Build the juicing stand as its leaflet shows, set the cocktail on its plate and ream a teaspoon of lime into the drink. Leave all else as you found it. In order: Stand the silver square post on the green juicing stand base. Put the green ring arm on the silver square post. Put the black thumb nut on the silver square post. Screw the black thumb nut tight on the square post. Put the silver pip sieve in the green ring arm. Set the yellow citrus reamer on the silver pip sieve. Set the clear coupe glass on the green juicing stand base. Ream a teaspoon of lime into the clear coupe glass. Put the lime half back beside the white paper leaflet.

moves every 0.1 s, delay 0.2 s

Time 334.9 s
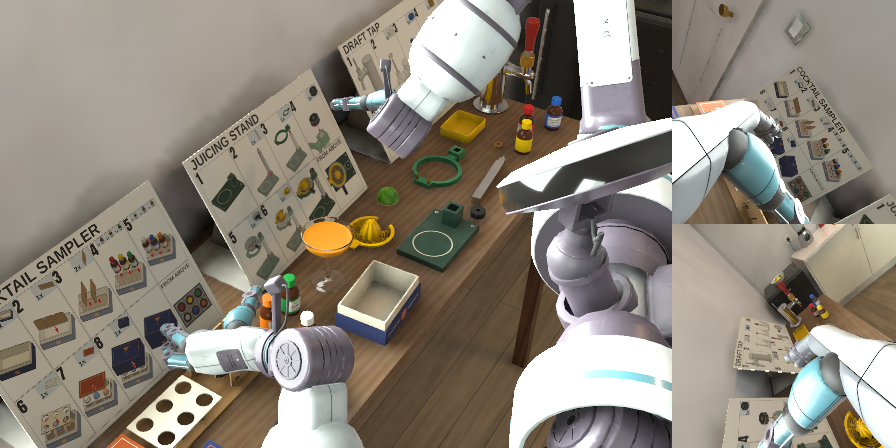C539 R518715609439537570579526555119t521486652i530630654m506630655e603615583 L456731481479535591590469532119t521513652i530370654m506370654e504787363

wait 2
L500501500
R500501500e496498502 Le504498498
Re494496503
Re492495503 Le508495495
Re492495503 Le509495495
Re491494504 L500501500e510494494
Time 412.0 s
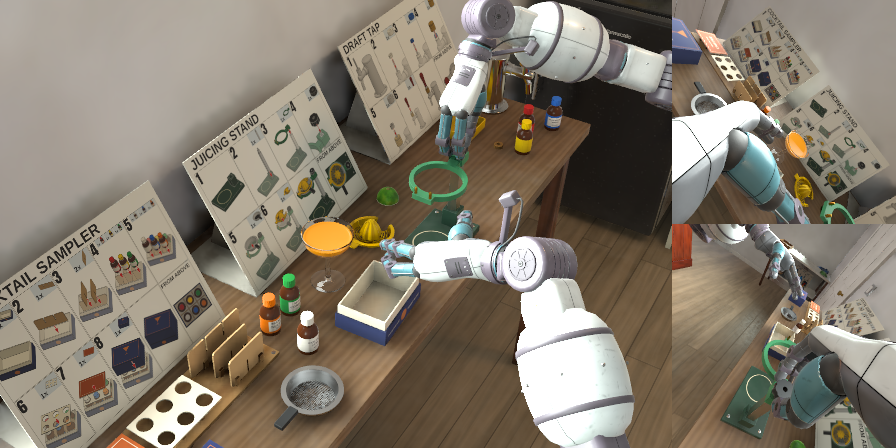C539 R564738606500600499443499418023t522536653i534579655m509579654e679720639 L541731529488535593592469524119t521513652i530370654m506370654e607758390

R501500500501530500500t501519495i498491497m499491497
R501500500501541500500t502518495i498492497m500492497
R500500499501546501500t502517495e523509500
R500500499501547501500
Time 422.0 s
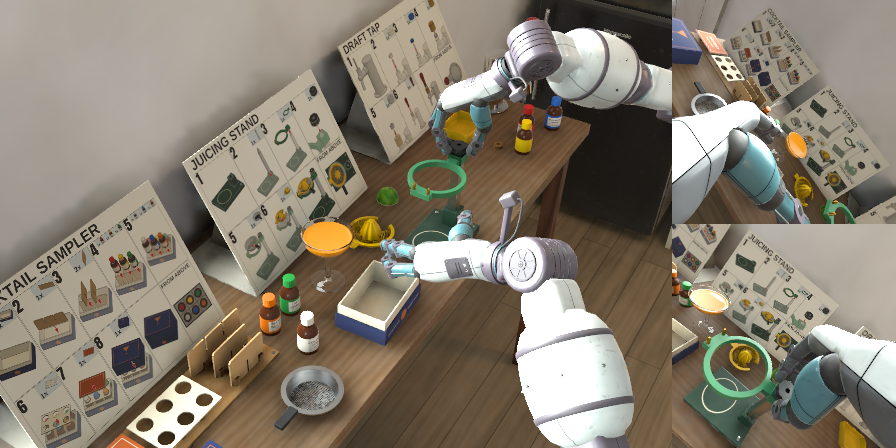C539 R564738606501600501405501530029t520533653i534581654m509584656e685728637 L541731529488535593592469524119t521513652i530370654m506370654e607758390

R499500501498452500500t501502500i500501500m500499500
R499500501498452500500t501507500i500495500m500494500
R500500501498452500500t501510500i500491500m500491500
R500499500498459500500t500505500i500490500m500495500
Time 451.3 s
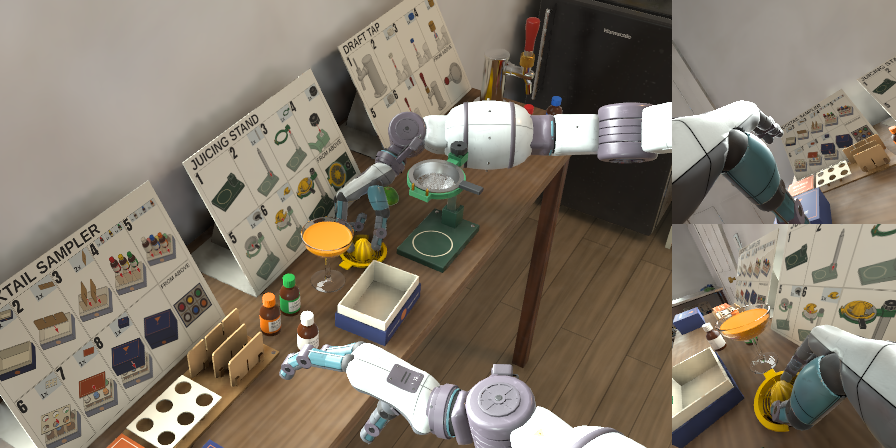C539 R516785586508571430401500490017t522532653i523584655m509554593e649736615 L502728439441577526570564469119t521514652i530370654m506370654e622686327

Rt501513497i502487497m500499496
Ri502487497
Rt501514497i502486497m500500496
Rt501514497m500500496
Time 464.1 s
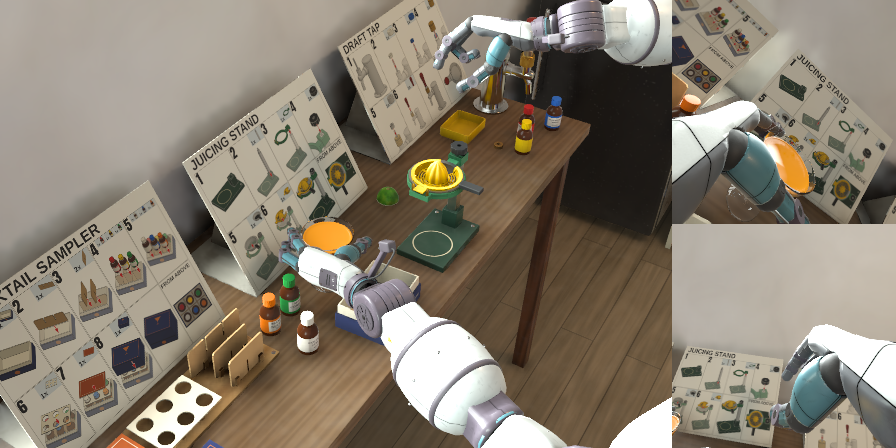C539 R559706621437577487433455559025t521526653i522590655m508555593e719699650 L498765565507529595600500493119t521514652i534371654m509370654e589752420

hold
hold
L500499499t500498501i500505501m500502500
L500498498500501499500t500495501i500509501m500506500
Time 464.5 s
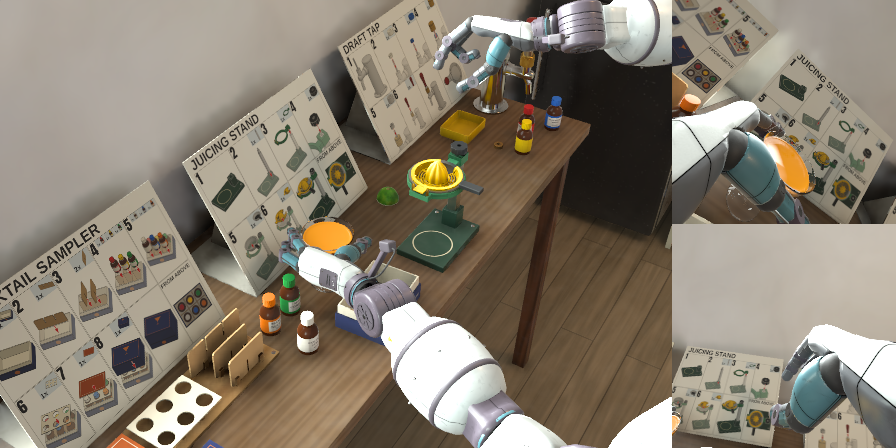C539 R559706621437577487433455559025t521526653i522590655m508555593e719699650 L498765565507529595600500493119t521514652i534371654m509370654e589752420

Lt500491501i500511500m500509500
L499499499t500489501i500510500m500511500
Lt500495501i500510500m500511500
Lt500502501i500499501m500511500
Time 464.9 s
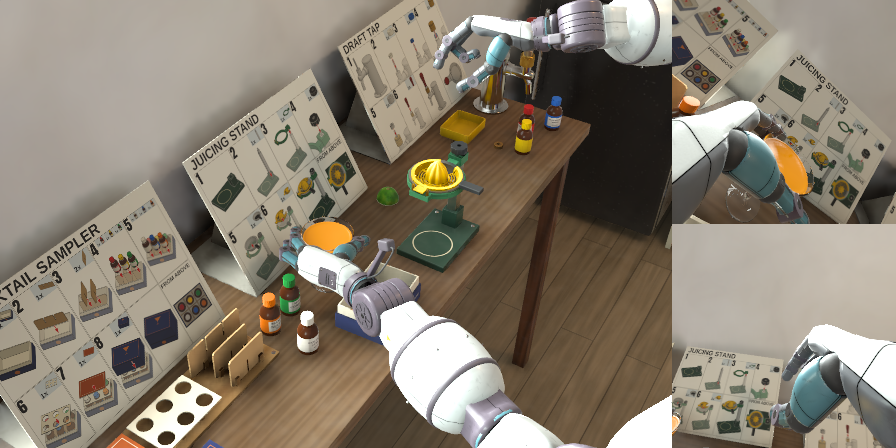C539 R559706621437577487433455559025t521526653i522590655m508555593e719699650 L498764565508529595600499492108t522508652i534381654m509379654e587751419

Lm500511500
Lm500511500
Lt500498500i499503500m500499500
Lt500491502i499507500m500499500
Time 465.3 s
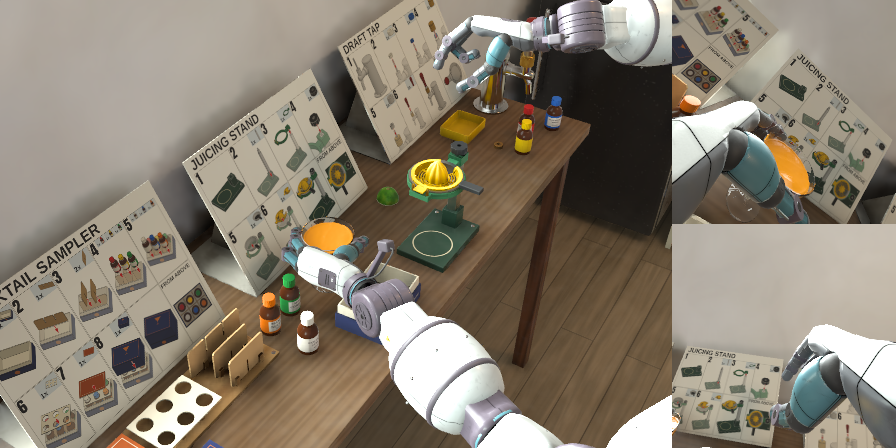C539 R559706621437577487433455559025t521526653i522590655m508555593e719699650 L498765565508529595600499492102t521510653i534380655m509393654e587751419

Lt500497500i500500499m500503500
Lt500497500m500505500
Lt500496499m500505500
Lt500492499i500498500
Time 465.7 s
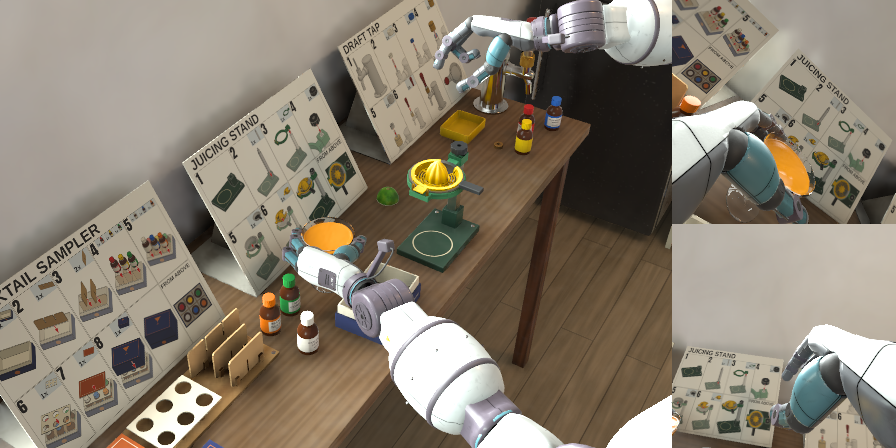C539 R559706621437577487433455559025t521526653i522590655m508555593e719699650 L498765565508529595600499492095t522504654i534383654m509395655e587751419

Lt500490499
Lt500490500m501500500
Lt500495500
Li500504501m500503500
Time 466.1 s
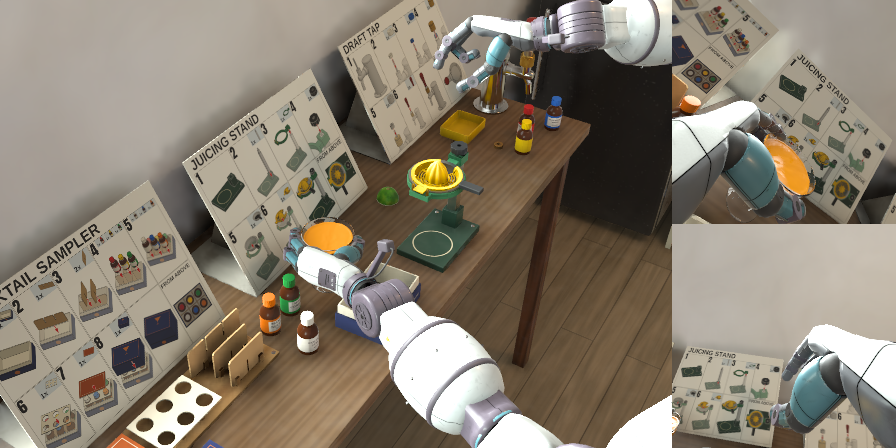C539 R559706621437577487433455559025t521526653i522590655m508555593e719699650 L498765565508529595600499492086t522495653i534381654m509396655e587751419

Lt500492501i500507501m499507499
Lt500487500i500508501m499509498
Lt501486500
Lt501485500m500508499
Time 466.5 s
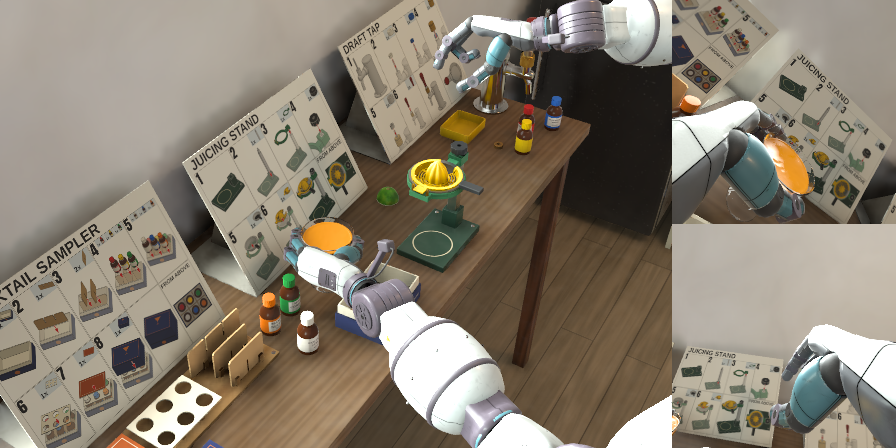C539 R559706621437577487433455559025t521526653i522590655m508555593e719699650 L498765565508529595600499492083t521494653i534384655m509397655e587751419

Li500505500m500508499
hold
hold
L500494500
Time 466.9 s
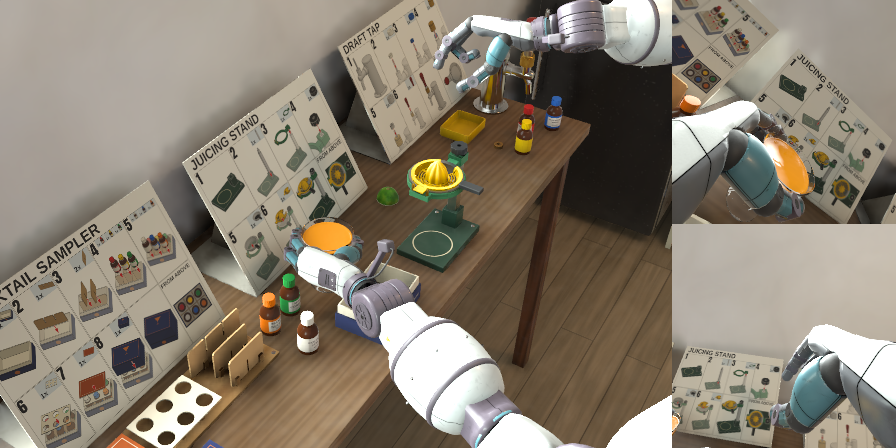C539 R559706621437577487433455559025t521526653i522590655m508555593e719699650 L498765565508529595600499492081t521493653i534385655m509398654e587751419

L500488500
L501483502
L502483504500501500500
L505484506500502500500
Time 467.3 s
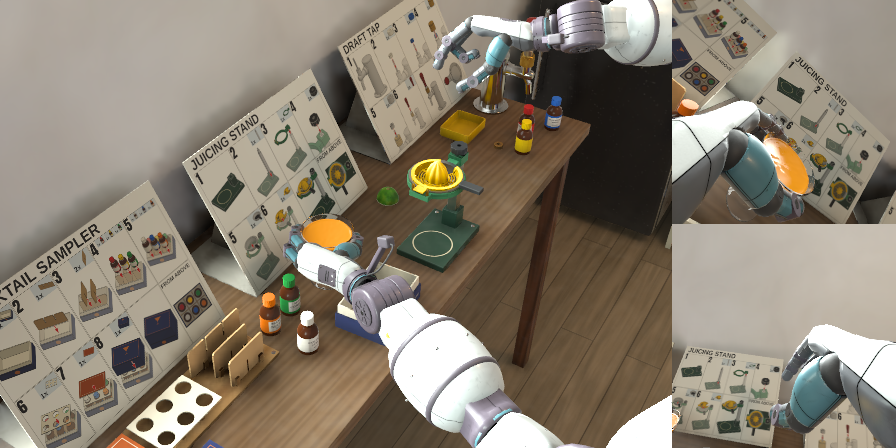C539 R559706621437577487433455559025t521526653i522590655m508555593e719699650 L498762565508529595600499492081t521493653i534386655m509398654e587751419

L508485508500502500500
L513488512500502500500
L518492514500503500500
L525495516500503500500
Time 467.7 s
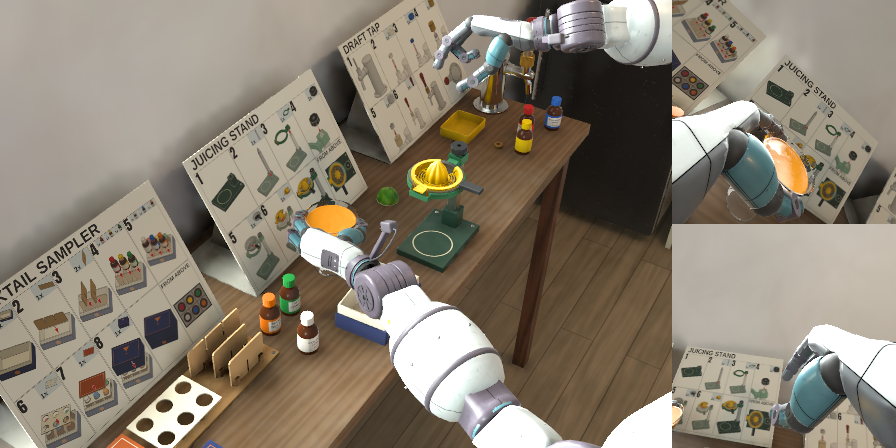C539 R559706621437577487433455559025t521526653i522590655m508555593e719699650 L500756568510529595599499490081t521493653i534386655m509398654e586749419

L529499517500503500500
L534503516500504500500
L536504514500504500500
L540505513501504500500
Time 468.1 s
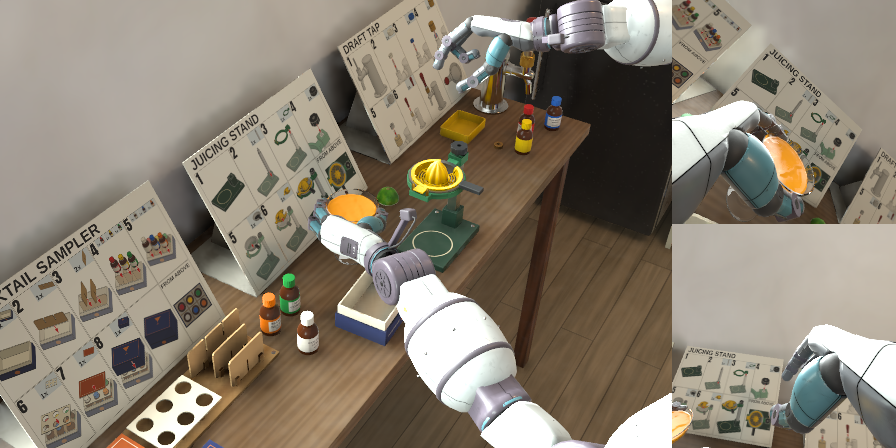C539 R559706621437577487433455559025t521526653i522590655m508555593e719699650 L513755575515529594599499485081t521493653i534386655m509398654e590754423

L543505512501504500500e514514499
L542503511500505500500e512511499
L539502511500505500500e512510501
L535502511500504499500e512510503
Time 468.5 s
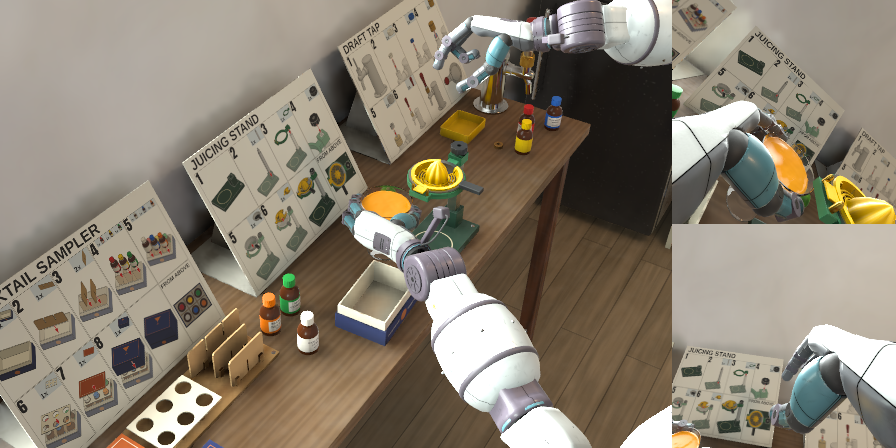C539 R559706621437577487433455559025t521526653i522590655m508555593e719699650 L529756580519529594598499480081t521493653i534386655m509398654e595759423

L532502510500503499500e511509503
L528501509e512510504
L523499508
L519501506t503485500i499505501
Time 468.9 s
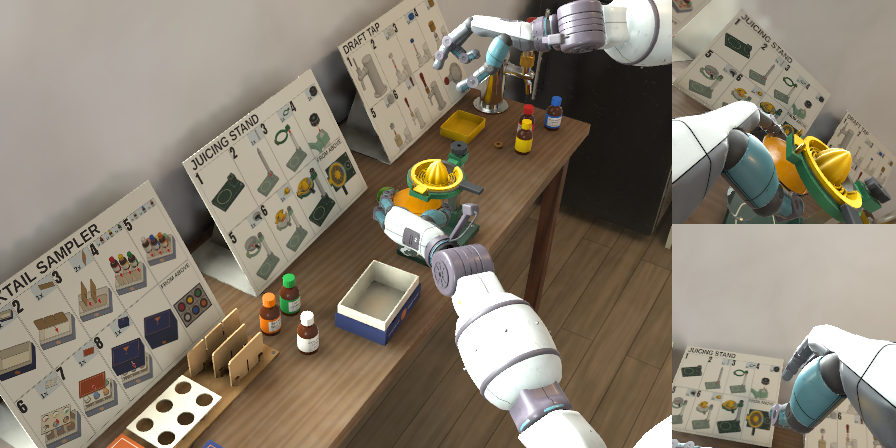C539 R559706621437577487433455559025t521526653i522590655m508555593e719699650 L544757585524529593597498475081t521493653i534386655m509398654e602765425

L515500505
L511499504
L507500503
L504500501
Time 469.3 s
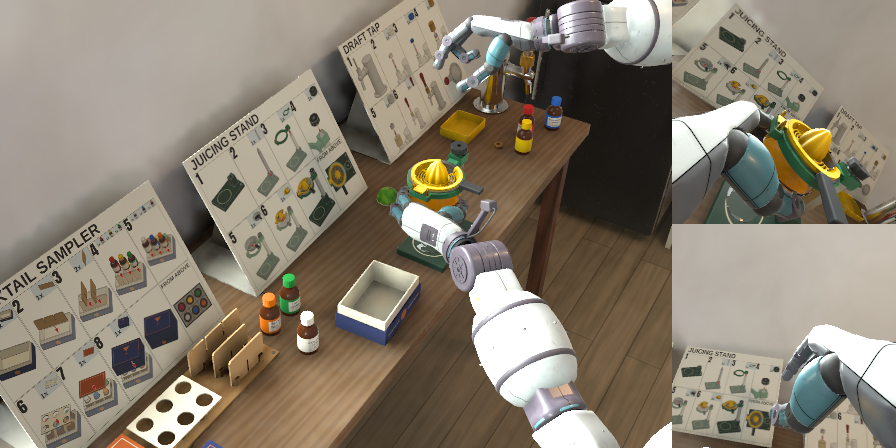C539 R559706621437577487433455559025t521526653i522590655m508555593e719699650 L551758587524529593597498475081t522493653i533385655m508398654e606768427

hold
hold
hold
hold
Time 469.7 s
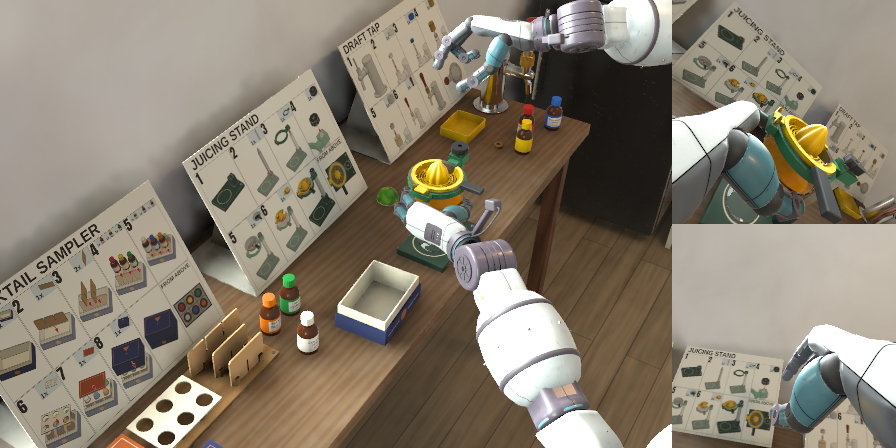C539 R559706621437577487433455559025t521526653i522590655m508555593e719699650 L552758587524529593597498475081t522493653i533385655m508398654e608769427

hold
L500500502500500501500t500485500i500507501
L500501503
L501502504
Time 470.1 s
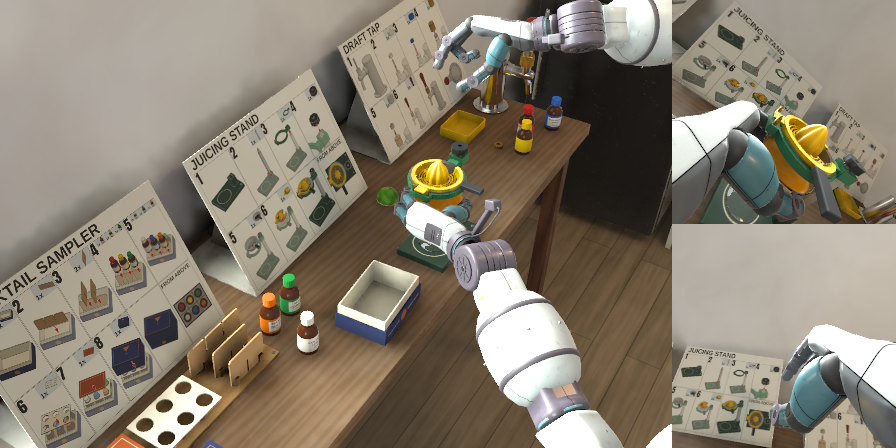C539 R559706621437577487433455559025t521526653i522590655m508555593e719699650 L552758587524529593597498475081t522493653i533385655m508398654e608769427

L501502504
L501502503
L501501502
L500501501
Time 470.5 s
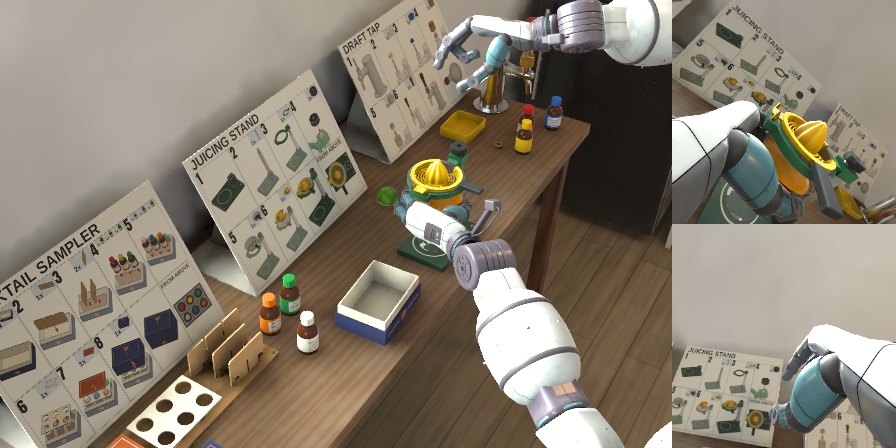C539 R559706621437577487433455559025t521526653i522590655m508555593e719699650 L552759589524529593597499475081t520493653i533386655m508398654e608769429

L500502501
L500502500
L500503500
L500503499
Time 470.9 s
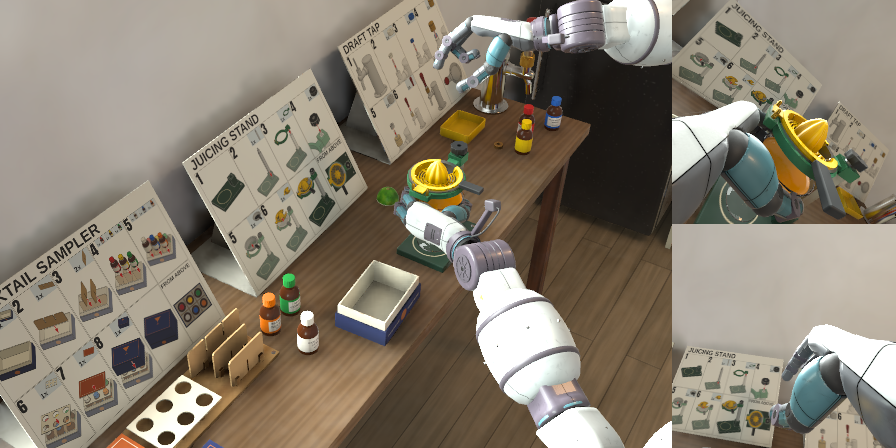C539 R559706621437577487433455559025t521526653i522590655m508555593e719699650 L552760589524529593597499475081t520493653i533386655m508398654e608770429

hold
L500502500
L500502500
hold
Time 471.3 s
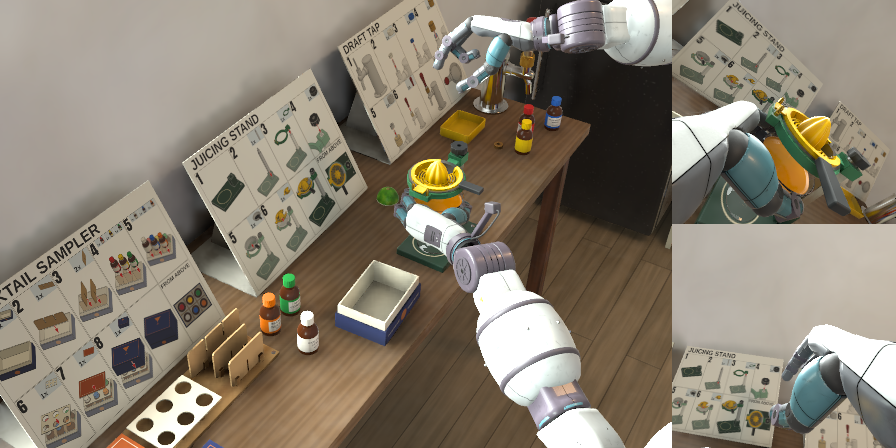C539 R559706621437577487433455559025t521526653i522590655m508555593e719699650 L552761589524529593597499475081t520493653i533386655m508398654e609770429

L500499500
L500499500
hold
hold
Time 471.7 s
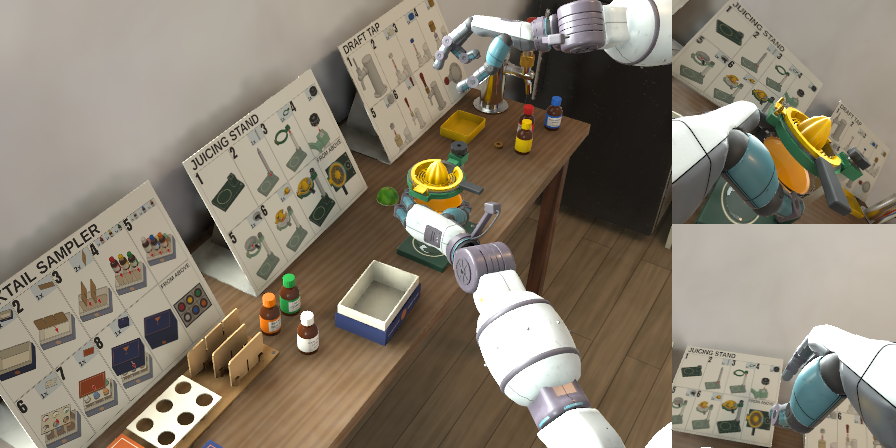C539 R559706621437577487433455559025t521526653i522590655m508555593e719699650 L552761589524529593597499475081t521493653i533386655m508398654e609770429

hold
hold
L500500500t501487500i500505500m500506499
Lt501497501i500500501m501496500
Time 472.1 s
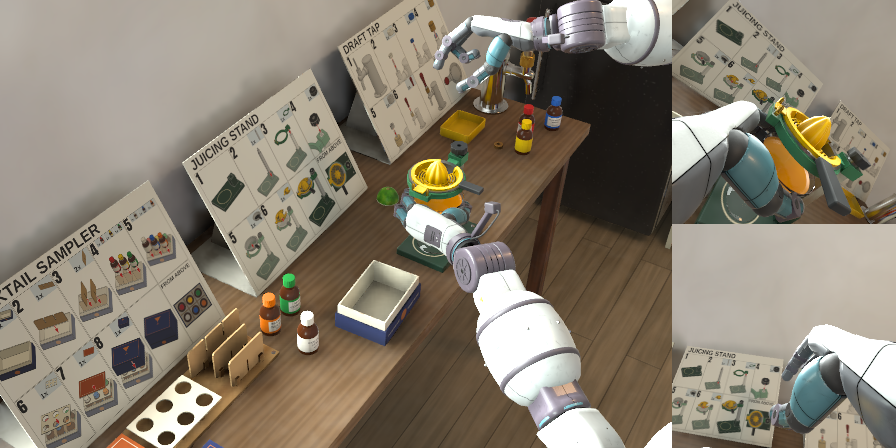C539 R559706621437577487433455559025t521526653i522590655m508555593e719699650 L552761589524529593597499475081t521493653i533386655m508398654e609770429

Lt500508501i500495500m501485501
Lt500512500i500494500m501482501
Lt500512499i500495499m500485500
Lt500506499
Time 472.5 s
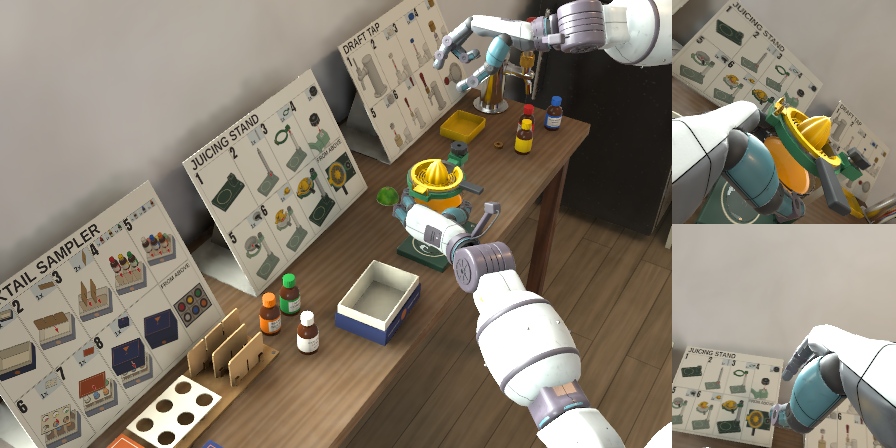C539 R559706621437577487433455559025t521526653i522590655m508555593e719699650 L552761589524529593597499475096t521500654i533381655m509385655e609770429

Li500499499m500498499
Li500501500
hold
hold
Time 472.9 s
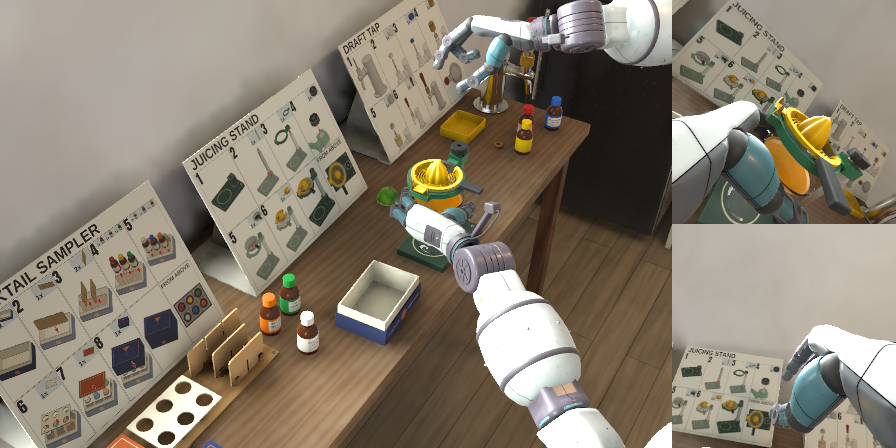C539 R559706621437577487433455559025t521526653i522590655m508555593e719699650 L552761589524529593597499475107t521506653i534378654m509379655e609770429

Rt500499500i500502500m500500501
Rt500491501i501510501m499501513
Rt500478502i504523502m498512538
Rt500466500i509533500m498546556
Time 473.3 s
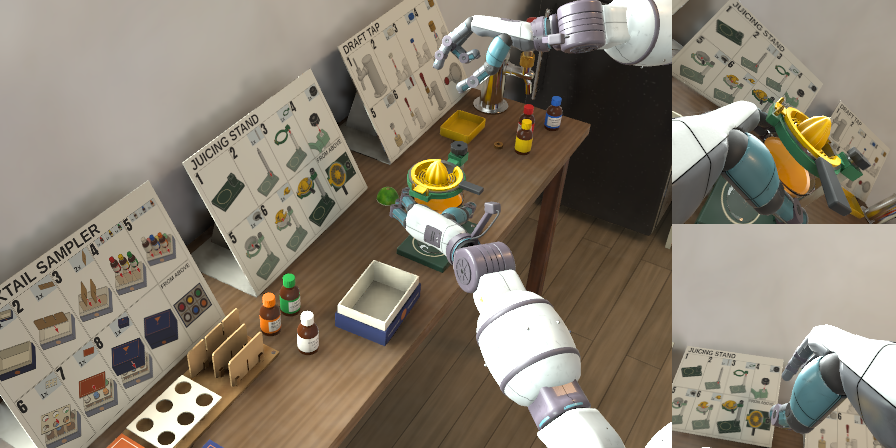C539 R559706621437577487433455559026t521526653i522591655m508554594e719699650 L552761589524529593597499475106t521506653i534379654m509379654e609770429

Rt501473498i509528497m501573545
Rt500481496i507517496
Rm503532504
Rm501511500
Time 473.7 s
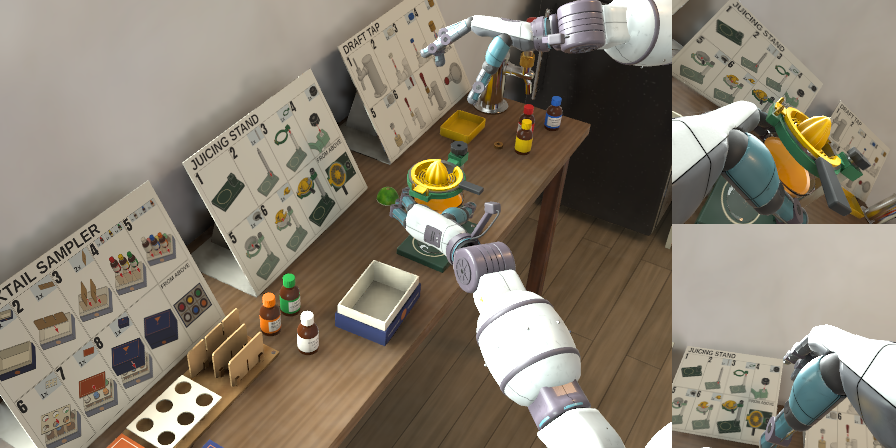C539 R559706621437577487433455559104t522492654i531624655m507610654e719699650 L552761589524529593597499475106t521506653i534379654m509379654e609770429

hold
Rt500504501i501502499m500500499
R497501501502499500500t500509502i501499500m500495500 L499500495
R493504503505497500500t500512501i501496499m500492499 L497500488
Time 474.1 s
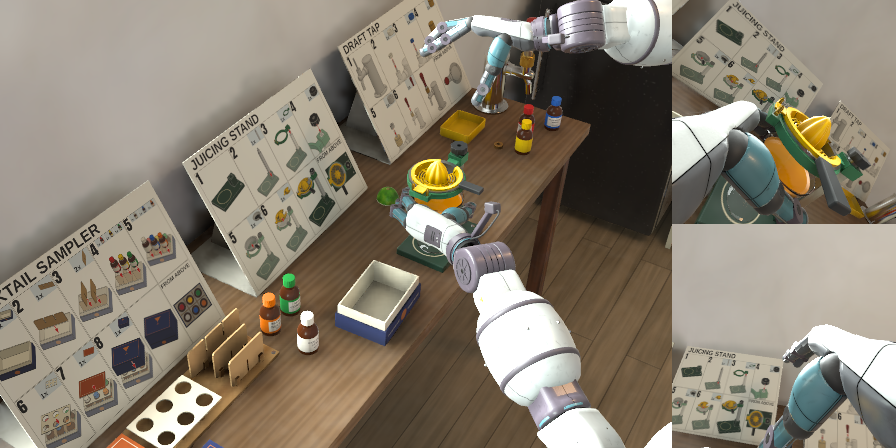C539 R559706621437577487433455559119t521487652i533625655m509630655e719699650 L552761589524529593597499475106t521506653i534379654m509379654e609770429

R488512504509495499500t500513501i500495499m500490500 L494500477
R484521505512493499500t500511500i500495498m500489500 L491500467
R481529506515492498500t500511500i500494499m500489500 L490501460
R481532508516491497500t500511500i500492500m500489500 L489500459e493487458
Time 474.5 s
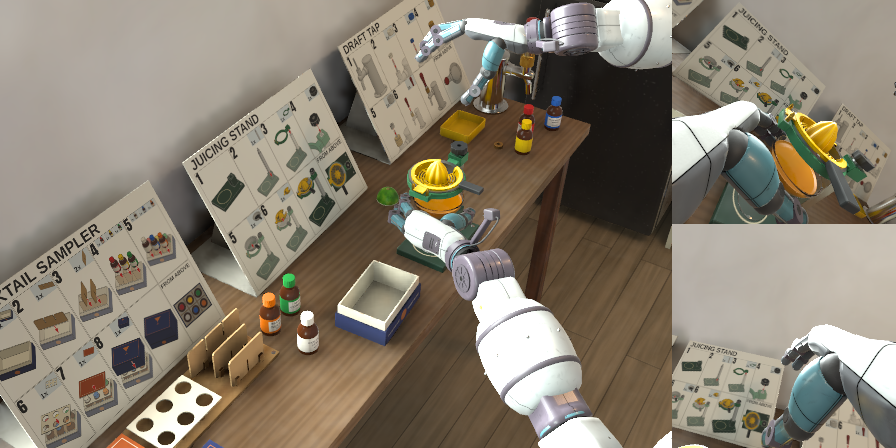C539 R556709623438578491430450551098t521501653i533618655m509620654e717701650 L551761583524529593597499475106t521506653i533379654m509379654e608769425

R481535507516490496500t500505500i500490500m500489500 L491499466e493487465
R481536508515490494500t500503500i500495500m500495500 L493499476e494489475
R481538508514489492500t500502500i500496500m500496500 L497500488e497493486
R481537509512489490500t500499500i501500500m500499500 Le498496494
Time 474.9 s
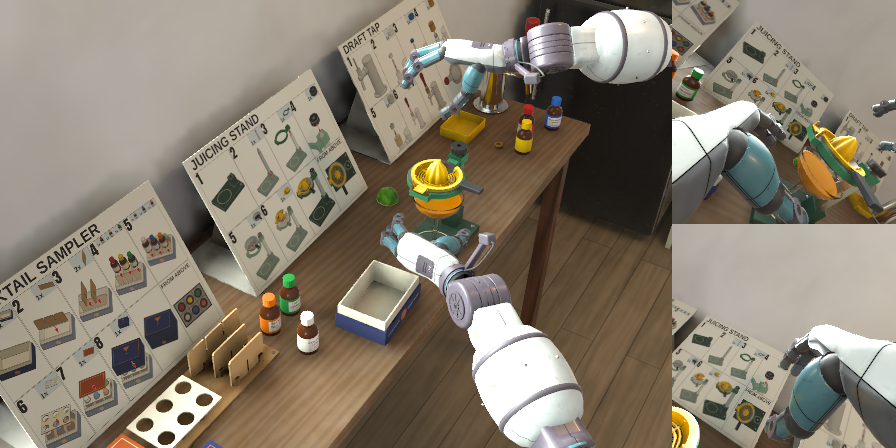C539 R548723626443582502421445528075t521511653i533608655m509606654e712705649 L547761567524529593597499475106t521506653i533379654m509379654e606765409

R482536508510488489500t500504500i500497500m500497500 L500500500
R484536506508488487500t500501500i500499500m500499500 L500502500500500500500
R485534507506488487500m500499500
R486533506504487486500t500499500i500499500m500501500
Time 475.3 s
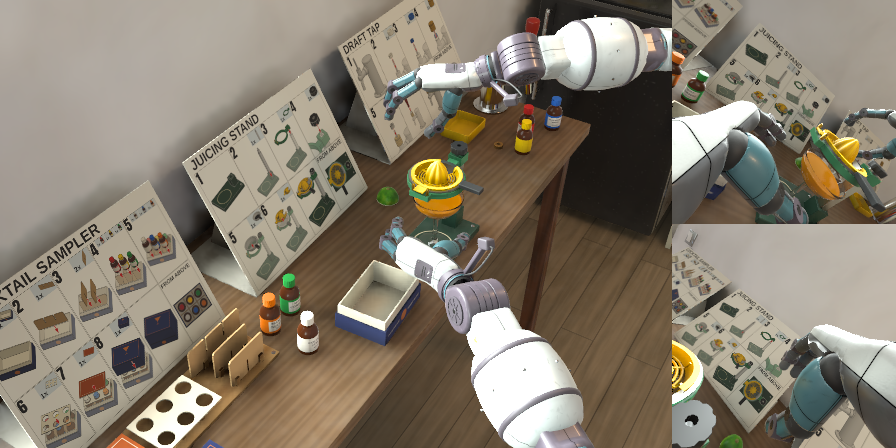C539 R541740629455589508411455505071t521513653i534606655m509604654e702705649 L546761565524529593597499475106t521506653i533379654m509379654e606763405

R488532506502486486500i500498500m501500500e469491498
R488530505501486486500
R489529505500486486500
R491530502499486486500
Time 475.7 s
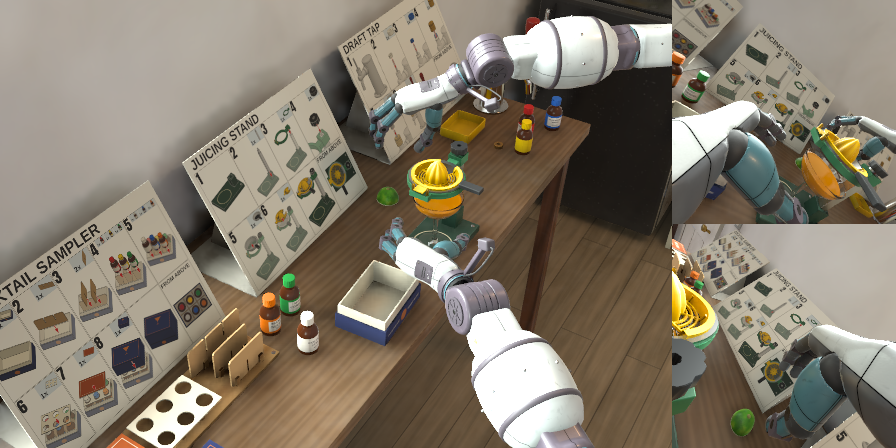C539 R535756632474597506405476482070t521513653i534604655m509604654e687702648 L546761565524529593597500475106t521506653i533379654m509379654e606763405

R492527502499487487500m499500500
R494525502499487488500
R496521501499489490500
R497515501499492492500
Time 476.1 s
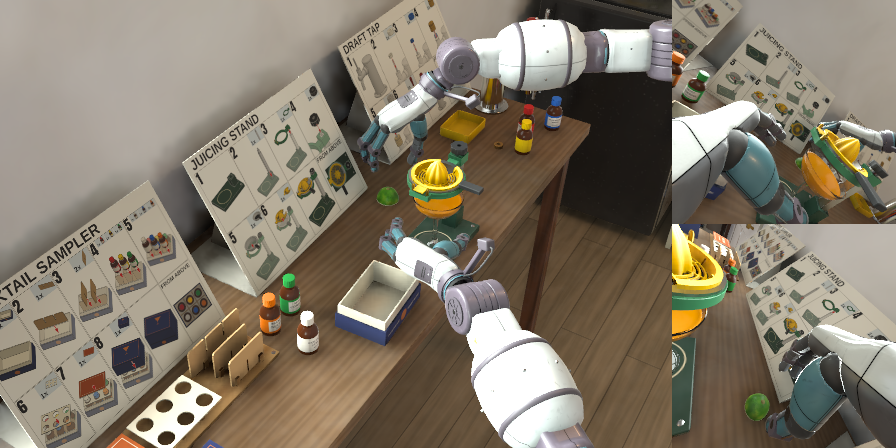C539 R532768633493600501407494464070t521513653i534603655m509603654e672705643 L546761565524529593597499475106t521506653i533379654m509379654e606763405

R498509500499495496500
hold
R501501500
hold
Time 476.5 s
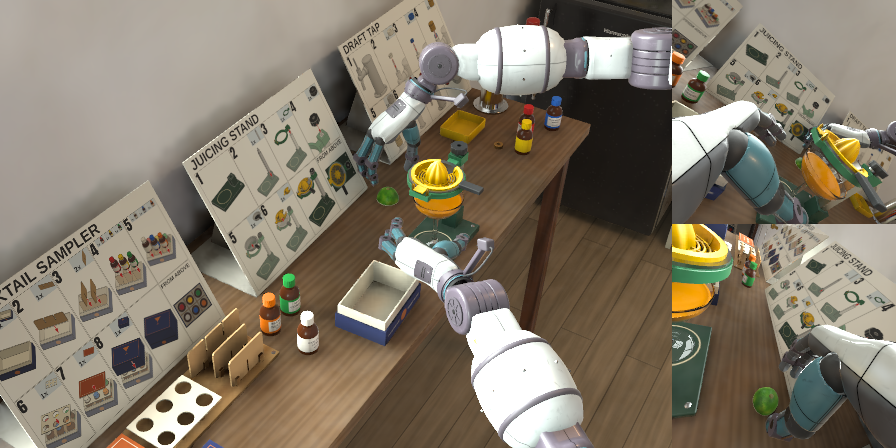C539 R532773633500600499410499456070t521513653i534603655m509603654e666707640 L546761565524529593597499475106t521506653i533379654m509379654e606763405

hold
R499507498501501499500
R498515497
R499523496e497506497 L500500500
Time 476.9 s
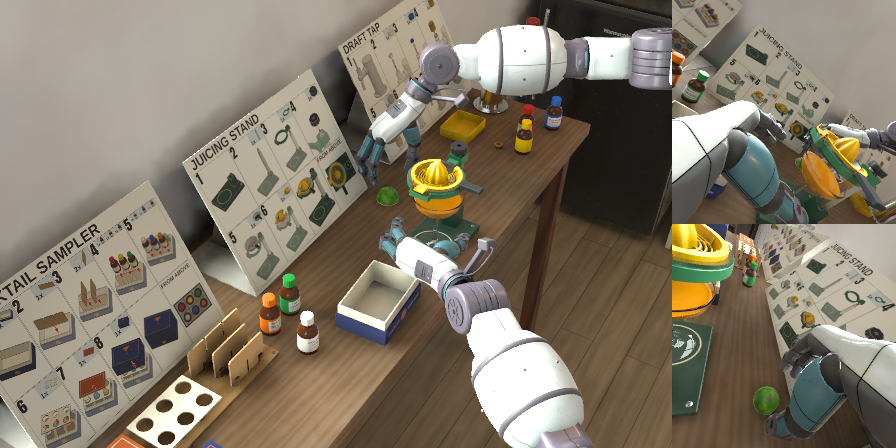C539 R532773633500600499410499456070t521513653i534603655m509603654e666707640 L546761565524529593597499475106t521506653i533379654m509379654e606763405

R499526498e498508497
R499524500
R500521500
R500512500
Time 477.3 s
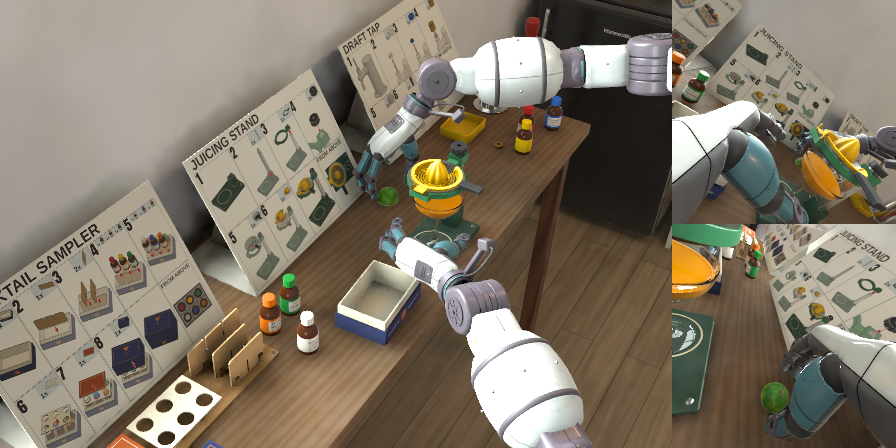C539 R531783632501600500410501457070t521513653i534603655m509603654e665709639 L546761565524529593597499475106t521506653i533379654m509379654e606764405

hold
hold
R500501500
hold
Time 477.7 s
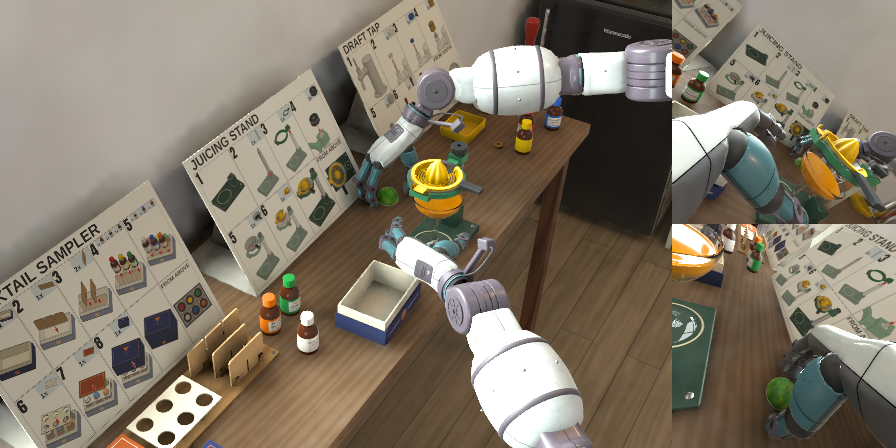C539 R531787632500600500410500457070t521513653i534603655m509603654e664712637 L546761565524529593597499475106t521506653i533379654m509379654e606764405

Rm501500500
R500502500
R500503500
R500500500
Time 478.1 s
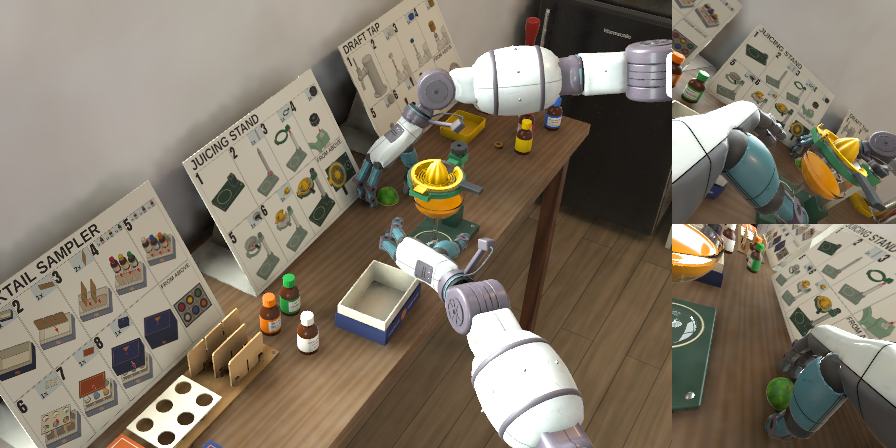C539 R531787632500600500410500457070t521513653i534603655m509603654e664712637 L546761565524529593597499475106t521506653i533379654m509379654e606764405

hold
Rm500500501
hold
hold
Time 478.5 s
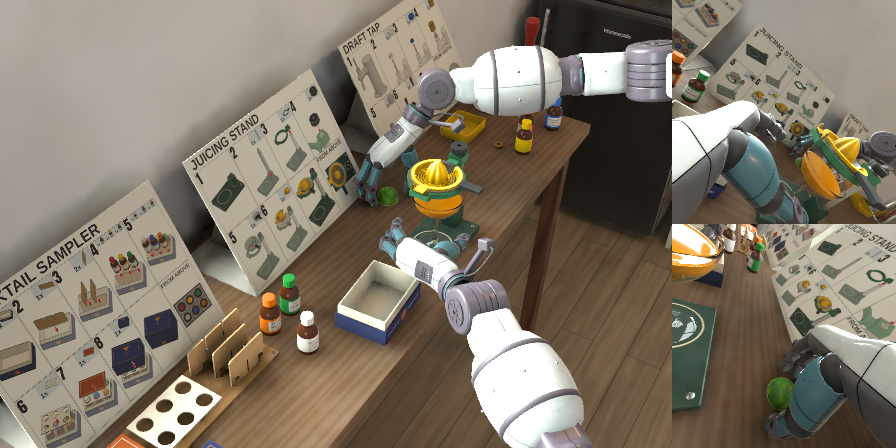C539 R531787631500600500410500457070t521513653i534603655m510603654e664712637 L546761565524529593597499475106t521506653i533379654m509379654e606764405

hold
Rt500501500i500498500m499498500
Rt500504500i500495500m500494500
hold
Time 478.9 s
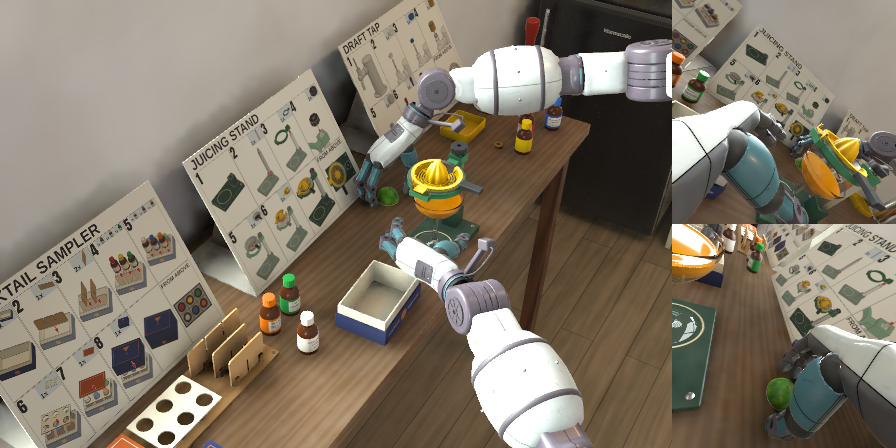C539 R531787631500600500410500457070t521513653i534603655m509603655e664712637 L546761565524529593597499475106t521506653i533379654m509379654e606764405

Rt500504500i500495500m500494500
Rt500504500i500495500m500494500
Rt500504500i500495500m500494500
Rt500504500i500495500m500494500
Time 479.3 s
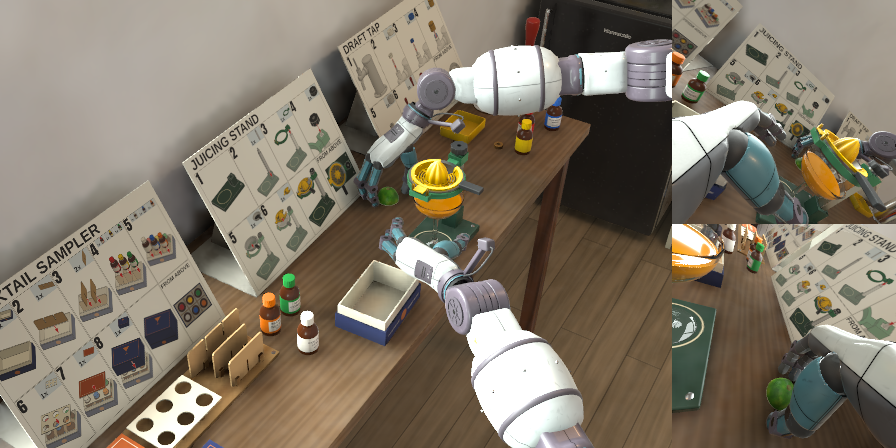C539 R531787631500600500410500457060t522517653i534597655m509597655e664712637 L546761565524529593597499475106t521506653i533379654m509379654e606764405

Rt500504500i500495500m500494500
Rt500504500i500495500m500494500
Rt500505500i500495500m500494500
Rt500505500i500494500m500494500
